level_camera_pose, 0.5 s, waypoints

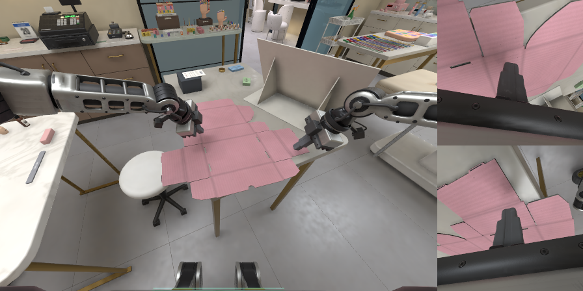R 272 391 340, -31 94 17, 0 18 -98, 0. L -71 390 421, 31 87 39, 0 -41 91, 0. Base. Head 0 49. Camera 436, 0 75 66, 100 0 0
R568598335469594517500518402000 L482598355531587539500459591000 B500500500 E500500

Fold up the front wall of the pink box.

R563606335469594516500517402000 L479606354531588537500461592000
